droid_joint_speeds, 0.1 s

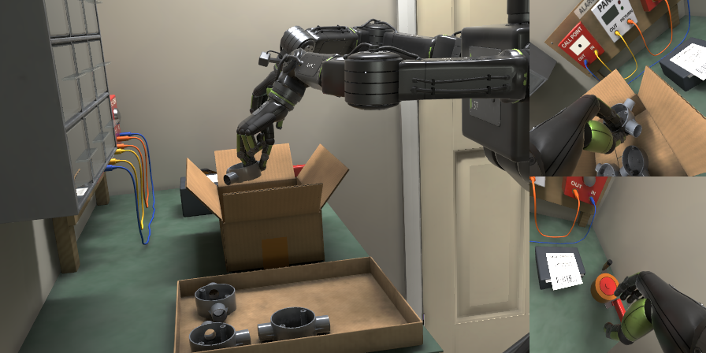R joints 106 59 -99 104 63 -92 88, 520 -356 195, -1 1 -100, 70 -71 -1, 50, tips 15 14 124, 21 79 125, 4 79 125, -12 80 122, -28 82 109. L joints 93 1 -89 77 56 -87 83, 557 -78 155, 1 0 -100, -99 -12 -1, 0, tips 14 -40 124, 24 -52 126, 7 -54 125, -10 -43 56, -22 -41 51. Torso joints 369. Base. Camera 559 1201 450, -1 -97 -24, -100 3 -8

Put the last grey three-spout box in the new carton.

[-0.04, 0.01, -0.02, 0.02, -0.03, 0.03, 0.03, 0.48, 0.000, 0.000, 0.000, 0.000, 0.000, 0.000, 0.000, 0.000, 0.000, 0.000, 0.000, 0.000, 0.000, 0.000, 0.000, -0.34, -0.09, -0.35, -0.13, -0.27, 0.24, 0.35, 1.00, 0.000, 0.000, 0.000, 0.000, 0.000, 0.000, 0.000, 0.000, 0.000, 0.000, 0.000, 0.000, 0.000, 0.000, 0.000, 0.020, 0.000, 0.000, 0.00]
